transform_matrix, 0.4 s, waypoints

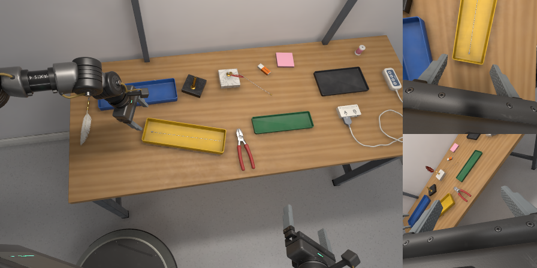R 402 -523 315, 83 5 -56, -19 -92 -36, 110. L 619 35 149, 10 -34 -93, -99 -13 -6, 80. Base. Camera 244 -256 1060, 38 7 -92, 30 -95 5
right matrix: 0.527 -0.189 0.828 0.402 -0.400 -0.916 0.046 -0.523 0.750 -0.355 -0.558 0.315; gripper: 0.110
left matrix: 0.096 -0.990 0.103 0.619 -0.932 -0.126 -0.341 0.035 0.350 -0.063 -0.935 0.149; gripper: 0.080
base: 0.000 0.000 0.000

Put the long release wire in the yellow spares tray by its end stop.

done
